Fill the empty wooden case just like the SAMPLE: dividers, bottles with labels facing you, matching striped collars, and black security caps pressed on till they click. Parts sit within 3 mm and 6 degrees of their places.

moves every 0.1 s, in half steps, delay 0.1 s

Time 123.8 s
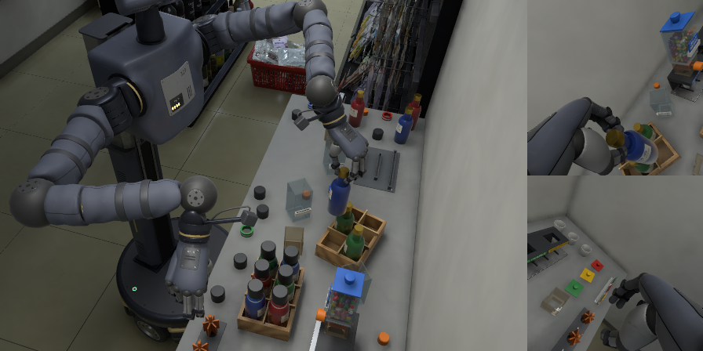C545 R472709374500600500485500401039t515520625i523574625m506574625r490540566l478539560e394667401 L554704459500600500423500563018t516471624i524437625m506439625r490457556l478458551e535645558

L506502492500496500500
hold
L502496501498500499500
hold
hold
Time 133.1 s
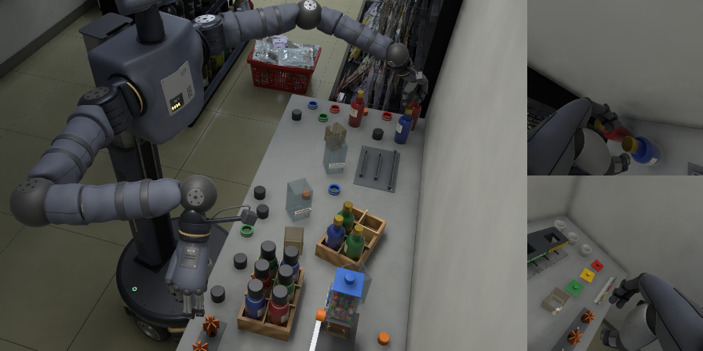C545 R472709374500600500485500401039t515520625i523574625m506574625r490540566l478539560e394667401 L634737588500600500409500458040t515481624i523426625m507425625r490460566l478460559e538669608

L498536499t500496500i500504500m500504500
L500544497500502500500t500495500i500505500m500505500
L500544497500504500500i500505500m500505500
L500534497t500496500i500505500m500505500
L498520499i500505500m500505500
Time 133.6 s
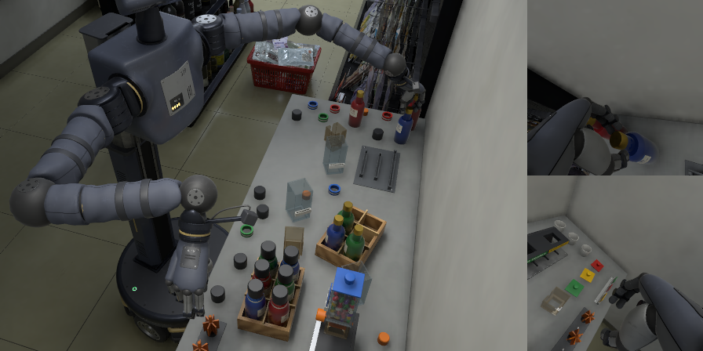C545 R472709374500600500485500401039t515520625i523574625m506574625r490540566l478539560e394667401 L633747587500600500409500460031t515476624i523431626m507430625r490460566l478460559e539673607

Lt500497500i500505500m500505500
L499502502t499497500i500506500m500505500
Lt499496500i500506500m500505500
Lt500499500i500500499m500505500
Lt500497499i500503499m499502499
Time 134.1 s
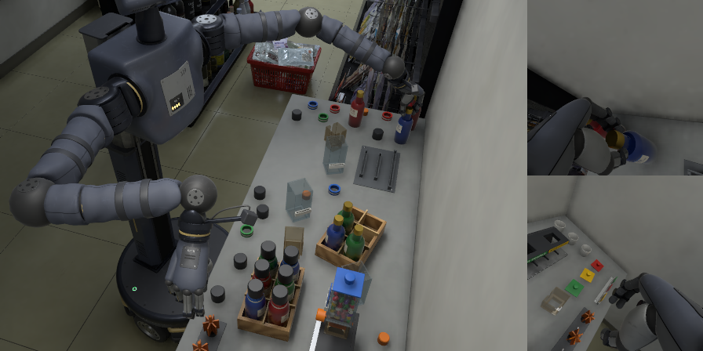C545 R472709374500600500485500401039t515520625i523574625m506574625r490540566l478539560e394667401 L634748587500600500409500460021t515473624i524438626m507437626r490460566l478460559e539675606

Lt501488497i499507498m499505498r500500498l501500499
Lt501483495i499510497m499506496r500500497l501500497
Lm500507497r500500497
Lr500500497l501500497
Lt502484496r500500497
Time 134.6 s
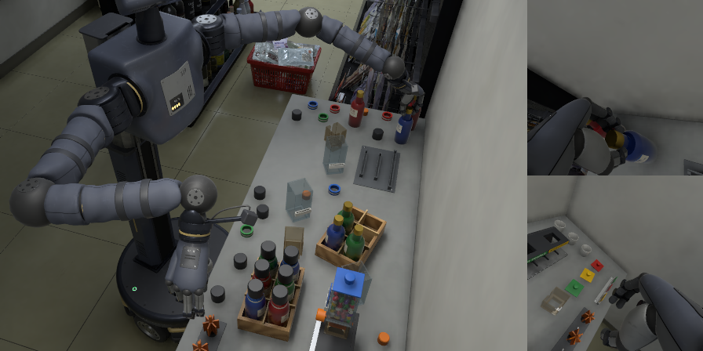C545 R472709374500600500485500401039t515520625i523574625m506574625r490540566l478539560e394667401 L634748587500600500409500460018t515472624i524439625m506438625r490460563l479460557e539675606

Lt502483495i498509497m500508497r500500497l500500498
L500500500i498510497r500500497l500500498
Lt502482495m499508497l500500498
Lr500499497l500499498
Ll500499498
hold
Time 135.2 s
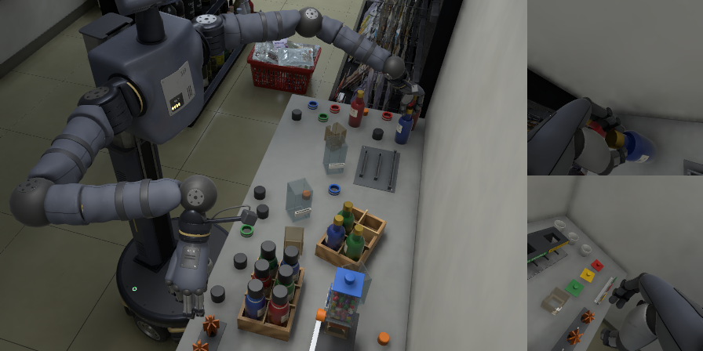C545 R472709374500600500485500401039t515520625i523574625m506574625r490540566l478539560e394667401 L634748587500600500409500460018t515471624i524438625m506438625r490460558l479460553e539675606

Lr499499499l500499499
L500498500
L500488500t502481494i497511496m500509496r499498499
L500472500
L498444499t503479493i498512496m500510496
L496418492t503478493i498513496e493458512
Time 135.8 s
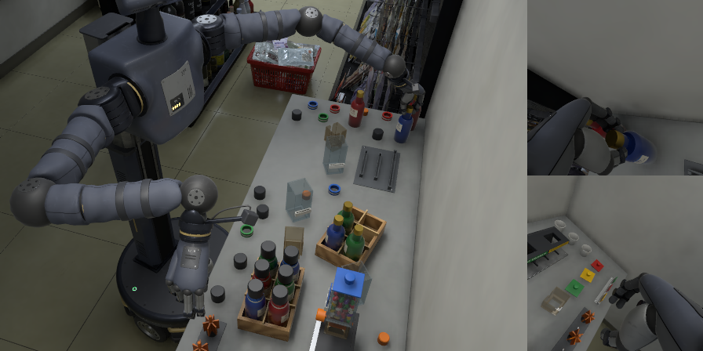C545 R472709374500600500485500401039t515520625i523574625m506574625r490540566l478539560e394667401 L634746587500600500409500460018t515471624i523438625m506438625r490458556l478458551e539674607

L487404471500504500500e493450510
L475400447500506500500e494452508
L467412424500508500500e496456499
L461426407500510500500e499460487
L456440398502510501500e502466477
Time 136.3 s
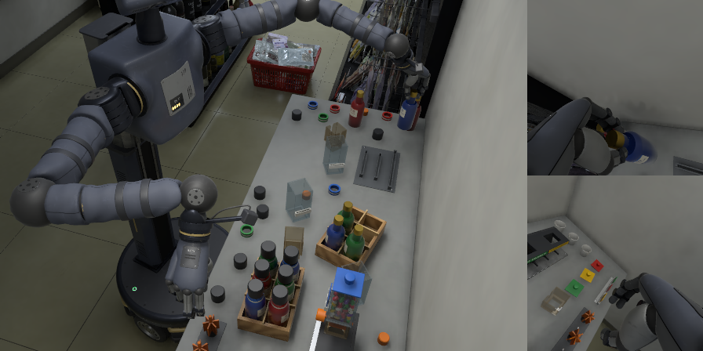C545 R472709374500600500485500401039t515520625i523574625m506574625r490540566l478539560e394667401 L629722576501600500407501463018t515472624i524439626m507439625r490457556l478458551e537662609

L452450393502510501500e501468471
L453458389500512500500e506472462
L453464389499512502500e506474455
L451470387500512503500e506478448
L449476386502512501500e507484443
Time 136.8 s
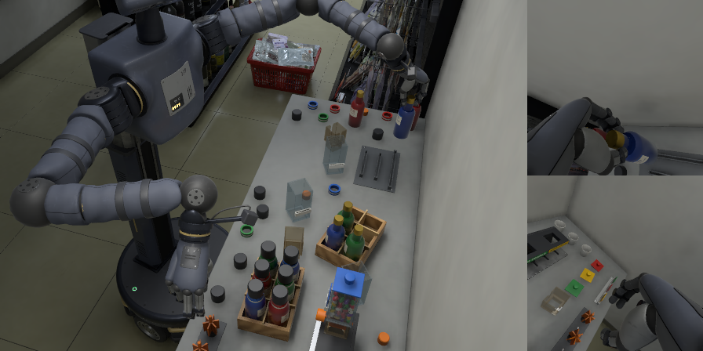C545 R472709374500600500485500401039t515520625i523574625m506574625r490540566l478539560e394667401 L616710547500600501404501473018t515472624i524439626m507439625r490457556l478458551e538653600

L451482385500512500500e506486438
L451486387500512500500e504484431
L449490386500512500500e502488427
L449492386500512500500e498490422
L451496385499512502500e494496416
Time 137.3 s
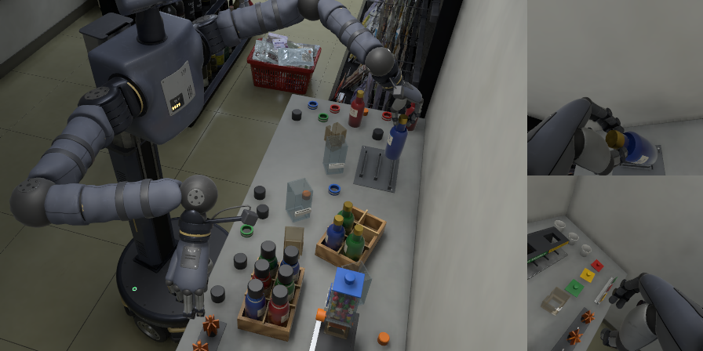C545 R472709374500600500485500401039t515520625i523574625m506574625r490540566l478539560e394667401 L603705515500600502401501485018t515472624i524439626m507439625r490457556l478458551e539649582

L451496385500514500500e491500414
L453496391500512500500e488504415
L456496401500510500500e483506421
L463498418500510500500e482504433
L470496436500508500500
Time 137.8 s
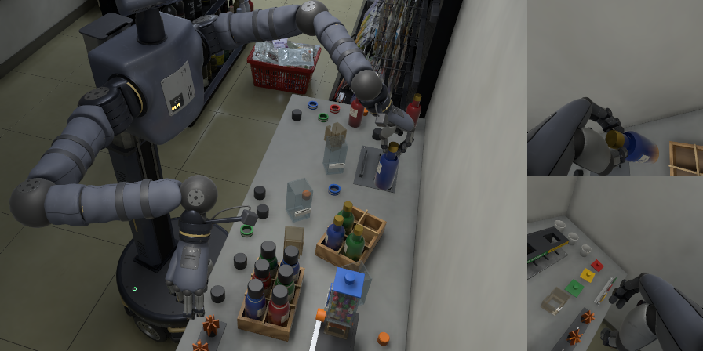C545 R472709374500600500485500401039t515520625i523574625m506574625r490540566l478539560e394667401 L590705484500600502400500496018t515472624i524439626m507438625r490457556l478458551e536650559

L481496459
L488498476500502500500
L495498489498502499500
hold
hold
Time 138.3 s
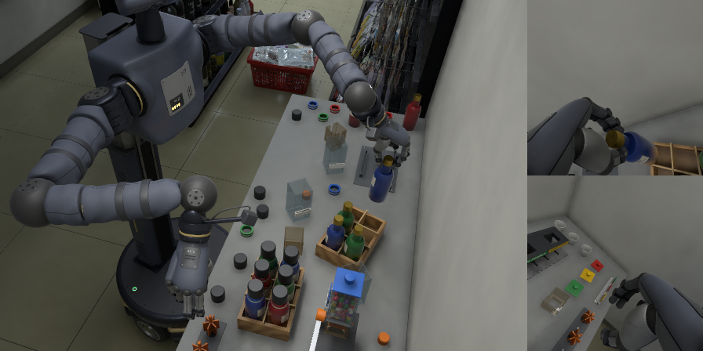C545 R472709374500600500485500401039t515520625i523574625m506574625r490540566l478539560e394667401 L585705473500600502400500500018t515472624i524439626m507438625r490457556l478458551e533651549

hold
hold
hold
L499512502
L498532503497500500500
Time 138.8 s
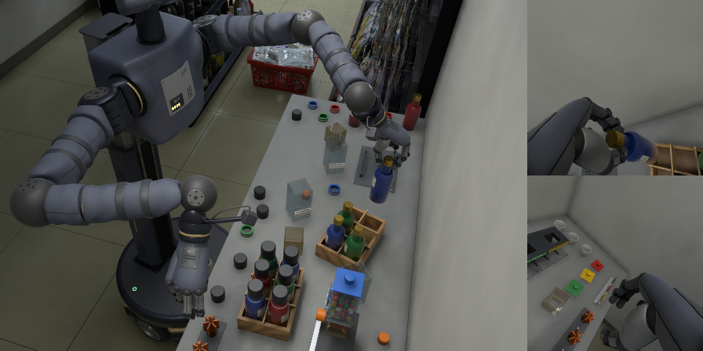C545 R472709374500600500485500401039t515520625i523574625m506574625r490540566l478539560e394667401 L585705473500600502400500500018t515472624i524439626m507438625r490457556l478458551e533651550

L498564503496502499500
L500588503496502499500e512538507
L500600503e508542499
L499594502e506544492
L497582500e504544491
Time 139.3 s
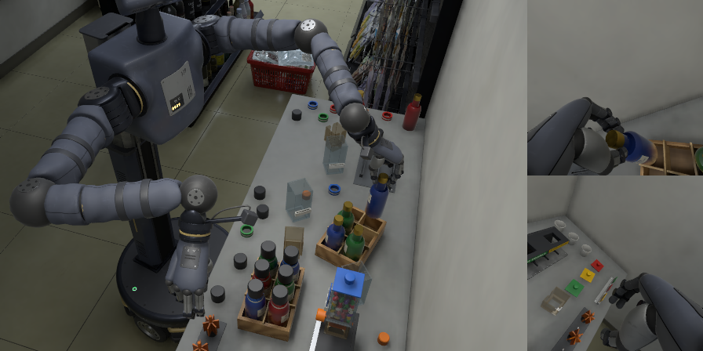C545 R472709374500600500485500401039t515520625i523574625m506574625r490540566l478539560e394667401 L585724474500600499400500501018t515472624i524439626m507438625r490457556l478458551e536659551

L499568502e501536491
L499554502
L498542499
L500526500
L499514502
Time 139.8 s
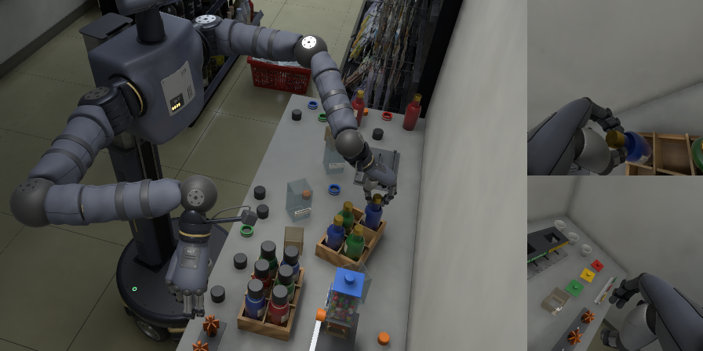C545 R472709374500600500485500401039t515520625i523574625m506574625r490540566l478539560e394667401 L585743474500600499400500501018t515472624i524439626m507438625r490457556l478458551e536669548

hold
L499498502
hold
hold
L500502500
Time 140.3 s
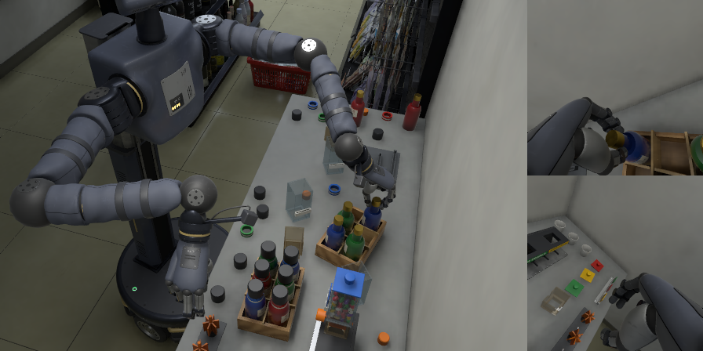C545 R472709374500600500485500401039t515520625i523574625m506574625r490540566l478539560e394667401 L585745474500600499400500501018t515472624i524439626m507438625r490457556l478458551e536671548

L498506499
L498504499
L499504502t502483495i498510497m499508497
Lt501494499i499503499m500503499
Lt500501500i500499500m500499500
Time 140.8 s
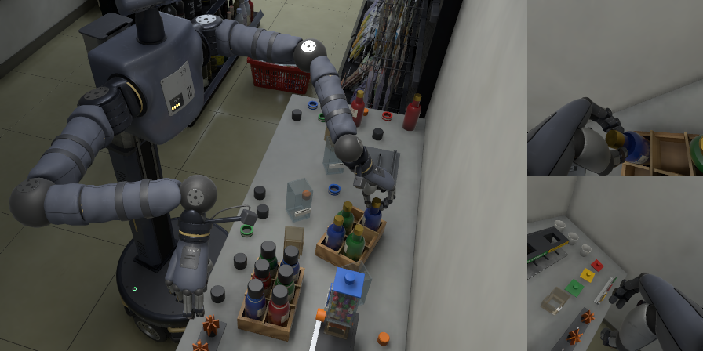C545 R472709374500600500485500401039t515520625i523574625m506574625r490540566l478539560e394667401 L585746474500600499400500501018t515472624i524438626m506438625r490457556l478458551e536671548

Lt500502500i500498500m500498500
Lt500503500i500497500m500497500
Lt500504500i500496500m500496500
Lt500508500i500490500m500490500r500500503l500501501
Lt500505500r500501504l501502505
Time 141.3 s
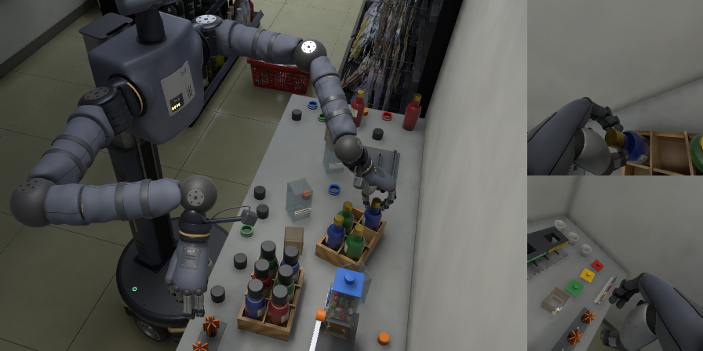C545 R472709374500600500485500401039t515520625i523574625m506574625r490540566l478539560e394667401 L585747474500600499400500501028t515476624i524434626m506434625r490457556l478458551e536671548

Lt500502500i500495500r500502507l500501504
Lr500501504l500501503
Lr500499503l500500502
Lr500500502
Lr500500502l501500502
hold
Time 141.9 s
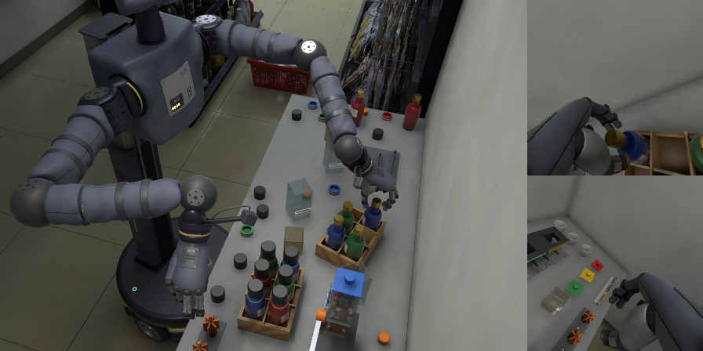C545 R472709374500600500485500401039t515520625i523574625m506574625r490540566l478539560e394667401 L585747474500600499400500501038t515480624i524427626m506426625r490459564l478460557e536671548

Lr500500501l500500502
L500496500r500501501l500500502
L500484500
L499470502r500501501
L499448502
L500430500e499456509
